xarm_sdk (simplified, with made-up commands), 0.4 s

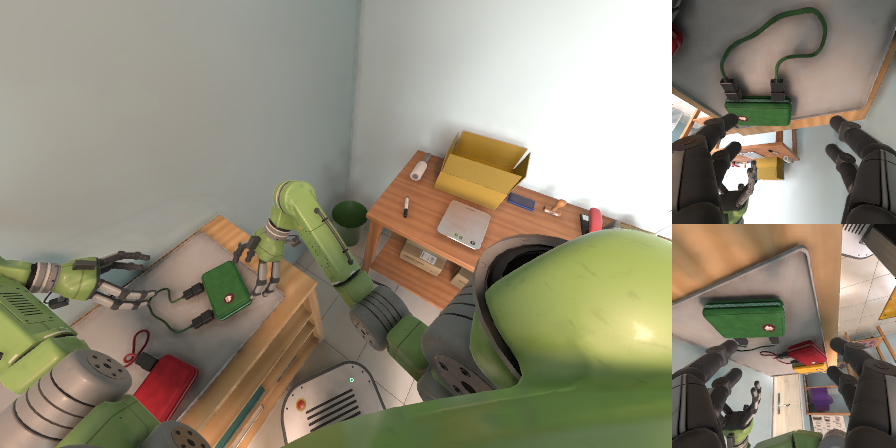R 425 86 160, -14 63 -77, -97 -23 0, 103, tips 18 -60 147, 18 59 147, -18 59 146, -18 -59 146. L 516 347 160, 13 -59 -80, 98 22 0, 102, tips 19 59 147, 18 -59 147, -18 -59 147, -18 59 147. Base. Head -22 52. Camera 103 -26 707, 57 -23 -79, -37 -93 0
right.set_servo_cartesian([424.7, 86.4, 159.9, -180.0, 40.1, -77.0])
right.set_gripper_position(695)
right.move_thumb(18.5, -59.6, 146.5)
right.move_index(18.4, 59.5, 146.5)
right.move_middle(-18.4, 59.4, 146.4)
right.move_ring(-18.4, -59.5, 146.3)
left.set_servo_cartesian([516.2, 347.1, 159.7, -180.0, 36.9, 102.6])
left.set_gripper_position(691)
left.move_thumb(18.6, 59.0, 147.0)
left.move_index(18.4, -59.5, 147.1)
left.move_middle(-18.4, -59.5, 147.1)
left.move_ring(-18.4, 59.3, 146.8)
base.move(0.0, 0.0, 0.0)
head.move(-21.7, 51.8)

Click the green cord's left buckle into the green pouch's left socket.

finish()
